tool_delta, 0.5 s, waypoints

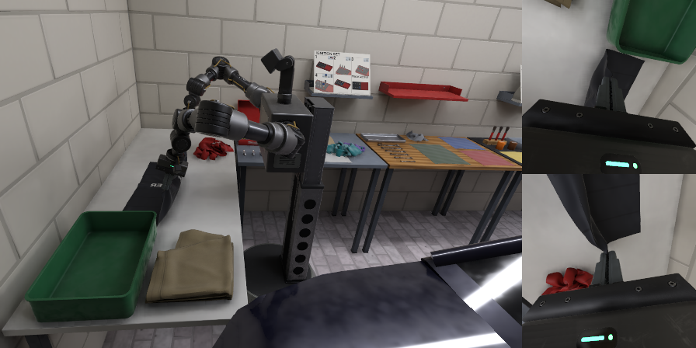R -401 634 1615, -32 95 -3, -94 -32 -11, 3. L -332 633 1053, -31 95 -4, -94 -32 -12, 2. Base. Camera 1626, 3 46 89, 100 -7 0

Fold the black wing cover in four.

R501421517515501500501 L500422517514500500501 B500500500
